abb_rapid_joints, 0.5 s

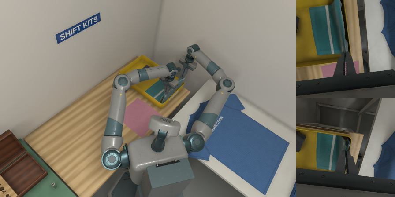R joints 114 49 -107 75 -70 97 -100, 656 -415 960, -6 9 -99, -82 -58 0, 5. L joints 111 -13 -93 72 109 -84 30, 536 -244 959, 6 -8 -99, -82 -58 0, 4. Torso joints 548. Base. Camera -389 299 2253, 55 -24 -80, -26 -96 11
T_ROB_R: MoveAbsJ [114.1,49.5,-106.5,75.5,-69.6,96.7,-100.3], vmax, fine, tool0;
T_ROB_R: g_MoveTo 5.2;
T_ROB_L: MoveAbsJ [111.5,-12.9,-92.9,72.2,108.9,-84.1,29.8], vmax, fine, tool0;
T_ROB_L: g_MoveTo 4.1;
Set_torso [548.0];
Set_base [0.0,0.0,0.0];

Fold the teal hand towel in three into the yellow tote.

T_ROB_R: MoveAbsJ [111.7,43.3,-107.8,68.2,-68.7,94.6,-102.1], vmax, fine, tool0;
T_ROB_R: g_MoveTo 4.3;
T_ROB_L: MoveAbsJ [109.3,-10.1,-94.3,70.8,107.7,-83.8,25.3], vmax, fine, tool0;
T_ROB_L: g_MoveTo 0.0;
Set_base [0.0,0.1,0.0];
